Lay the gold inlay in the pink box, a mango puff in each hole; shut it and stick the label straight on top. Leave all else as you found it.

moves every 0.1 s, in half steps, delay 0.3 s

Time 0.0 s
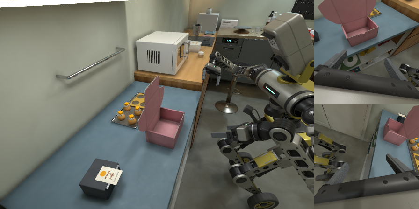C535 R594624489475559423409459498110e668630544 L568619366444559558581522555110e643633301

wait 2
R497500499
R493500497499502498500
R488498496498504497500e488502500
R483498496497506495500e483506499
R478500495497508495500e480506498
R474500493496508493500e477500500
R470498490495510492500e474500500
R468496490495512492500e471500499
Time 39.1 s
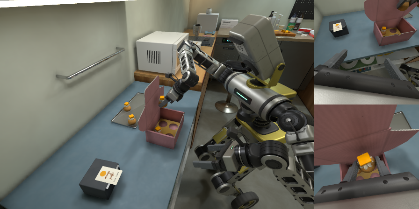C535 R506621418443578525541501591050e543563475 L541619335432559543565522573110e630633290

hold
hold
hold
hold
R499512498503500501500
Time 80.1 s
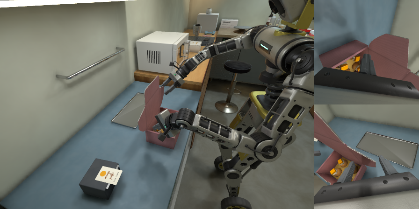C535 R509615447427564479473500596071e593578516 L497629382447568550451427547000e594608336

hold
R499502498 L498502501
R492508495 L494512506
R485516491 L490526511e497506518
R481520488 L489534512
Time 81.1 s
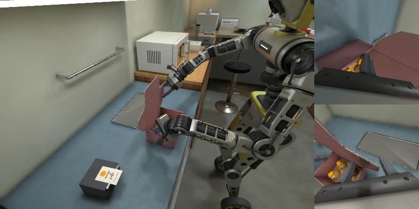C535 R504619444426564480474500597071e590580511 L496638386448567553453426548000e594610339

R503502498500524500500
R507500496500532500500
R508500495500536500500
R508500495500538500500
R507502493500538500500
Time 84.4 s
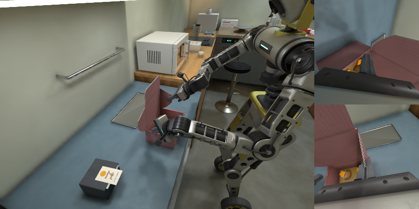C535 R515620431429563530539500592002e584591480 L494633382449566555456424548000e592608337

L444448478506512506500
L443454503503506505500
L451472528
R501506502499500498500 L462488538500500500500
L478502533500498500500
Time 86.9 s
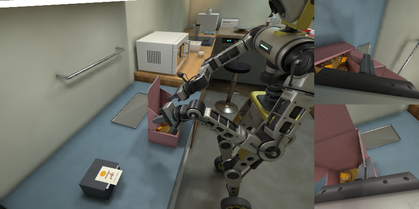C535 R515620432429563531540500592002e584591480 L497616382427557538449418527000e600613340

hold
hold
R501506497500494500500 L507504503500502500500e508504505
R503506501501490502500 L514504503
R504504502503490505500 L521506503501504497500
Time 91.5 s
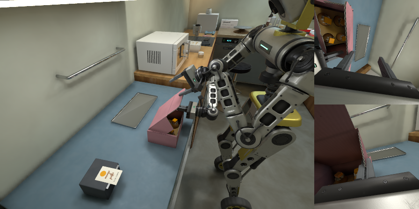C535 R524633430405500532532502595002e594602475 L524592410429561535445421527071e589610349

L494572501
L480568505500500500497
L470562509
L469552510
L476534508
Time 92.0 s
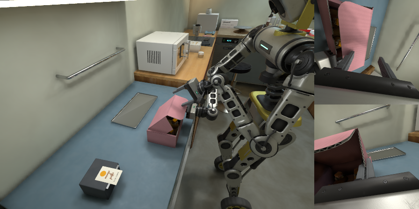C535 R524633430405500533533501595002e594602475 L526607409429562535445421527070e600614343

hold
L508490497
L522472493500500500503
L524466492
R500500500498498501510 L517472494
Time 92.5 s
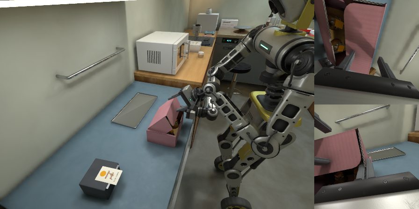C535 R524633430406500533533501594002e594602474 L521615411429562535445421527068e602614343

R500500500501498502506 L510484496
R498500501501498502508 L504492500
R500500500
R503500498500498500500
R524500492
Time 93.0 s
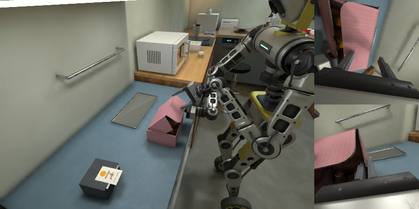C535 R524633430405500532532501595012e594602475 L526609409429561535445421527070e602614342

R542502488
R548502489501496497500 L500500500
R543500494500492493500
R531498504499488487500
R517498513497482480500
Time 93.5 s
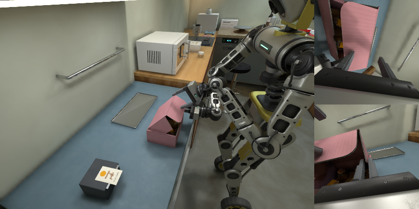C535 R530633428405500531531501595012e595603475 L526609409429561535445421527071e602614342

R512496519495478477500
R512496519495478477500
R505498516497482480500
R496502512499486487500
R474508511497492492500
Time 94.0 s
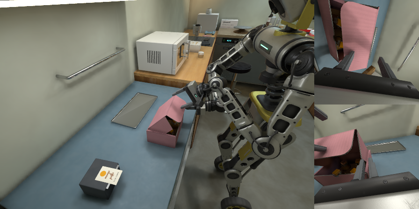C535 R536632430403516516516499599012e596601488 L526609409429561535445421527071e602614342

R454512512500496496500
R443514514
R448516511
R466518507
R487518501
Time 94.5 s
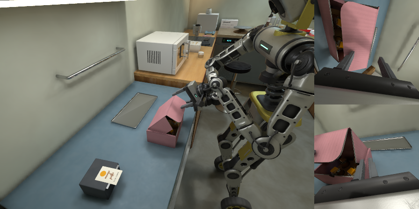C535 R528634434404525507507499600012e594596497 L526609409429561535445421527071e602614342

R497518499
R501518497
R501518497
hold
hold
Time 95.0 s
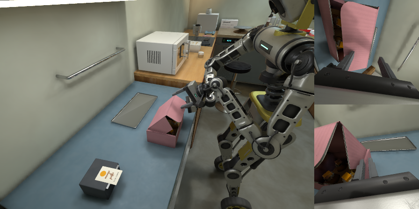C535 R524637435403524507507500600012e594596496 L526609409429561535445421527071e602614342

hold
L488510503
L480522505501502497500
L474532507e501502506
L474538504500500500496
L484540501500500500500
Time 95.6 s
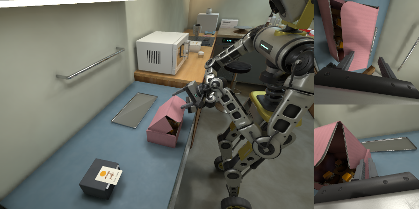C535 R524637435403523507507500600012e594597495 L526609410429561535445421527071e602614342

L494540499500500500490
L504540495
L508538495500500500492
L510540494
L510538494
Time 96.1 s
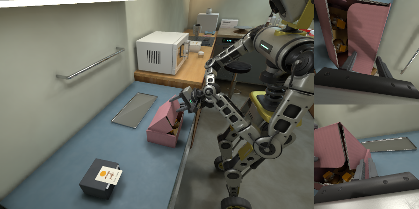C535 R524637435403523507507500600012e594597495 L522619411430562536444421527057e605614341

L510538494
L508536495
L510526494
L514516492
L516510488
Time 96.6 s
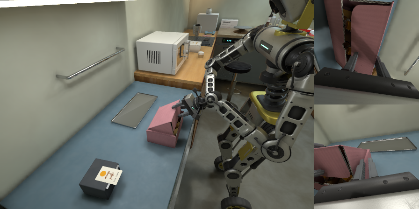C535 R524637435403523507507500600012e594597495 L525628409430562536445421527049e611615338

L519512488
L517524489
L515536493
L510542496
L505542497
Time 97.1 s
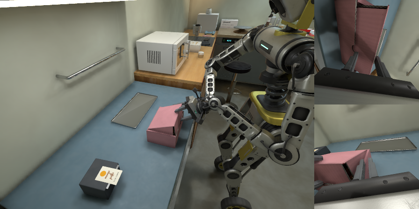C535 R524637435403523507507500600012e594597495 L529631407430562536445421527049e615615336

L502536499e515504505
L500532500
L500526500
L497522499
L497516499
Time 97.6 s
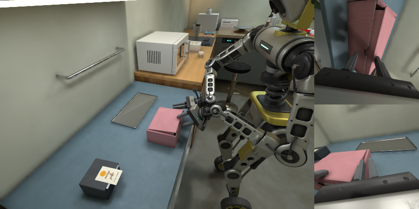C535 R524637435403523507507500600012e594597495 L532641406430562536445421527049e621615335

hold
hold
R504502502 L503488498
R506486506 L510470496
R515456512500500496500 L519446493
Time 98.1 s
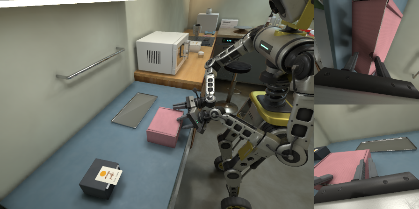C535 R524637435403523507507500600012e594597495 L532645406430562536445421527049e621615335

R521430518500500496497e495468541 L525434487501500502488
R521418522501494490500e492454555 L514440473504500507500
R515414524501490483492 L494454452507500512478
R508416524501486476500 L476468428511500517500
R503422517502484473500 L466476408513500520500
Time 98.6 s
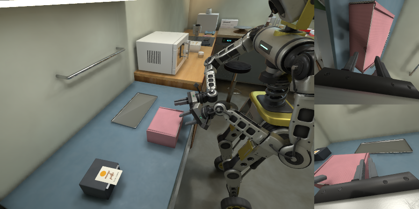C535 R527629437404526506507500600008e594593501 L535635404430562536445421527044e622614332

R502440511502486477500 L463476398513500520500e523440420
R500462507501490483500 L462474397513500520500
R500482504 L461472399510498520500
L464474407507498519500
R500502500500500500500 L471480431505498516500
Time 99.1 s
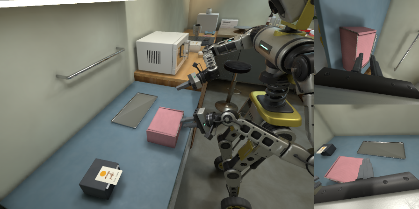C535 R529607442411546495493498600000e591575516 L529625381421545541459411518022e628599310

L483488457505498511500
L492496479
hold
L500500500
hold
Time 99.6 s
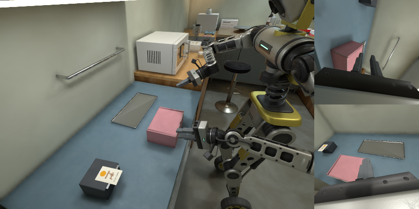C535 R529606443413548494492498600000e592575517 L522620363415532543471405513022e629591302

L500502500
R500508500e498506501 L500508500e501510502
R500520500e498518501 L500522500e500522500
R500536500e500534500 L500536500e500536500
R500548500e502544499 L500548500e501544502
R500554500e502548499 L500552500e500548504
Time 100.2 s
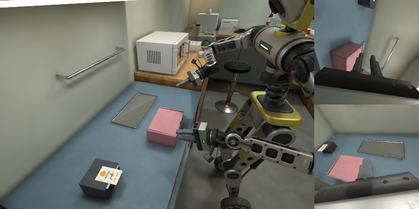C535 R529607443413548494492498600000e591576517 L522621362415531542472405512022e630593303

R499548498e502546499 L500548500e501546502
R499544498e500544500 L500544500e500544500
R500540500e501542502 L500542500e500542500
R500540500e501540502 L500540500e500540500
R500540500e501540502 L500540500e500540500
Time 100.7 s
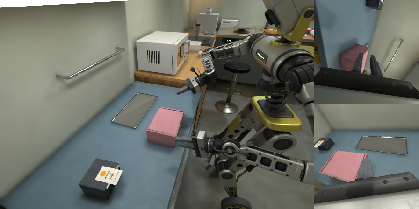C535 R529620443413548494492498600000e592589516 L522634362415531542471405512022e630605303

R500540500e500540500 L500540500e500540500
R500540500e501540502 L500540500e500540500
R500538500e501538502 L500538500e499540498
R500530500e498536501 L500530500e498536497
R500516500e497522502 L500516500e497524495
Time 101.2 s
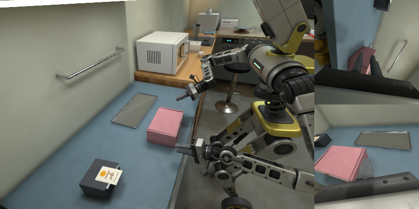C535 R529631443413548494492498600000e592600516 L522645362415531542471405512022e630616303

hold
hold
hold
hold
R500500500 L497502499
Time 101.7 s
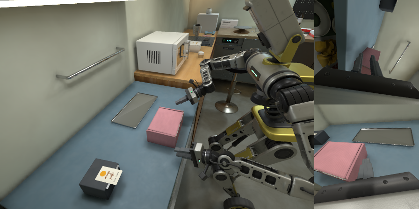C535 R529636443413548494492498600000e591605517 L522650362415531542471405512022e630621302

R499492503501496497500 L487500494499498503500
R498482504500490493500 L473496486500496504500
R498466508502484487500 L450492472503494508500
R498454513503478482500 L430490459502490511500
R501446516502476480500 L414486450501488513500
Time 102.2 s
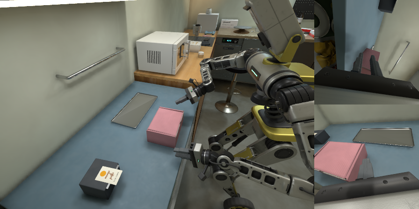C535 R529634443414550491489498599000e592602518 L519649361414530541473404512022e628622303

R505448516501476483500 L411482444502488515500
R507458512502480487500 L413482439502488515500
R507472507501486490500 L415484435504488514500
R503488505 L417486434504488514500
L418486433504488514500
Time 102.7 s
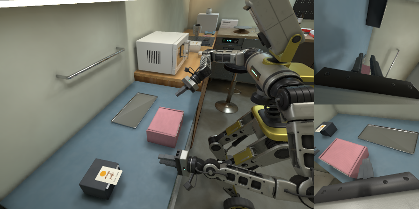C535 R529622447425562477470499595000e594589526 L500646349408519534483402508022e618624305

L424488434505490511500
R500500500 L433490438505492508500
L452494452504494507500
L469498470503496505500
L484500486
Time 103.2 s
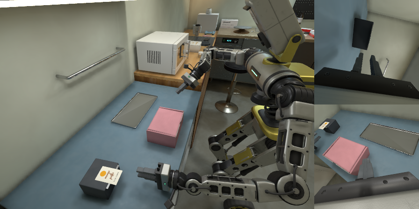C535 R530620447428564474466500594000e596585529 L477642330403506525495400502022e600623309

hold
hold
hold
L491502501
L480504503
L467506504502498499500
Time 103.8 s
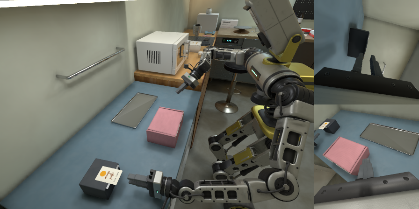C535 R530619447428564474466500594000e596585528 L472642326403503523497400501022e596622310

L458508505
L456504509
L461500510
L469500507
L479500504
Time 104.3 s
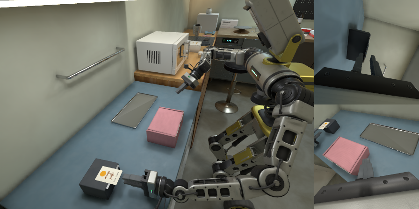C535 R530619447428564474466500594000e596585528 L466643326403503522497400500022e589621314

L489500502
hold
hold
L500500500499500498478
hold
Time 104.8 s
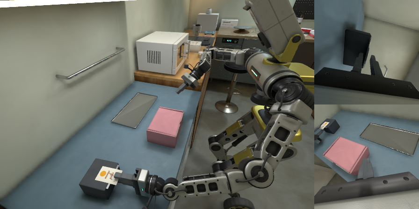C535 R530619447428564474466500594000e596585528 L459643328403503523497400500022e581619318

L500500500
L500504500500500500500
hold
hold
L509502499
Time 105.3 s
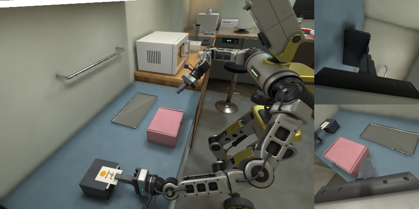C535 R530619447428564474466500594000e596585528 L459642328403504523496400501000e581619318

L518500496
L531492493
L534484491
L539478490
L546472490
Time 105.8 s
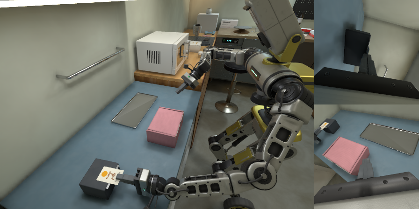C535 R530619447428564474466500594000e596585528 L462642327403504522496400501000e585620315

L550468497499500503500
L553466509
L555472539500502504500
L551476567501504506500
L545480587502504503500
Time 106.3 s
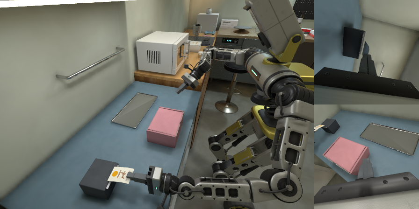C535 R530619447428564474466500594000e596585529 L475635327403503522497400501000e599621307

L539478593503504501500
L535478598502504496500
L533478599501504494500e509536541
L535478601500504493500e505536546
L538478599499504491500e503534547
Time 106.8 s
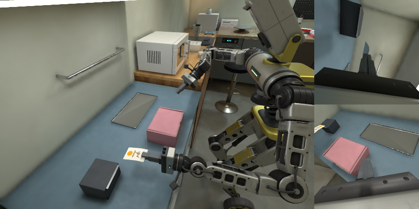C535 R530619447428564474466500594000e596585529 L485629346403501525498400500000e608629312

L540480598497504492500e503532550
L543484596497504492500e504532556
L548492593499502494500e511532564
L553500592497502495500e521532567
L558510589497502495500
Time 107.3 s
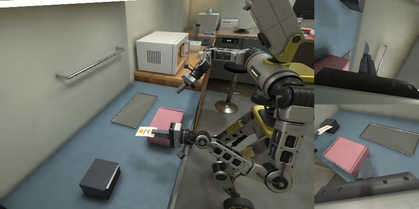C535 R530619447428564474466500594000e596585528 L496623375405509528491400501000e610641328

L560516585497504495500
L561520580497504495500
L558522570497504495500
L544516552497502495500
L527510533498502497500
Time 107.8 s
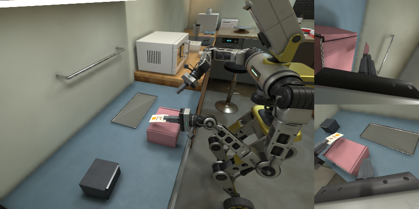C535 R530619447428564474466500594000e596585528 L512626398406515530486401504000e618648345

L514506515
hold
hold
hold
hold
